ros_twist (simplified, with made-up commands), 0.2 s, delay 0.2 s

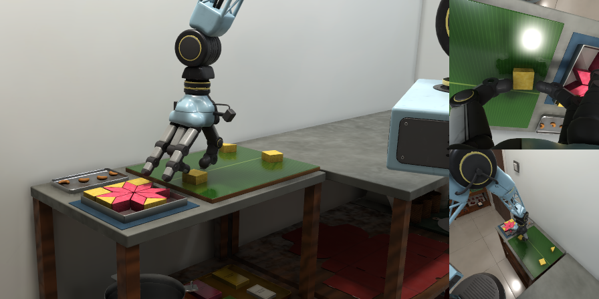R 645 -170 823, 1 4 -100, 23 97 4, 42, tips 0 -34 158, 30 124 157, 0 31 161, -30 125 157. Camera 99 906 1174, 39 -89 -24, -91 -41 2

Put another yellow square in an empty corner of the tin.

twist: {linear: {x: 0.001, y: -0.001, z: -0.002}, angular: {x: 0.00, y: 0.00, z: 0.00}}
gripper: {position: 0.042}
thumb: {thumb_x: 0.000, thumb_y: 0.000, thumb_z: 0.000}
index: {index_x: 0.000, index_y: 0.000, index_z: 0.000}
middle: {middle_x: 0.000, middle_y: 0.000, middle_z: 0.000}
ring: {ring_x: 0.000, ring_y: 0.000, ring_z: 0.000}
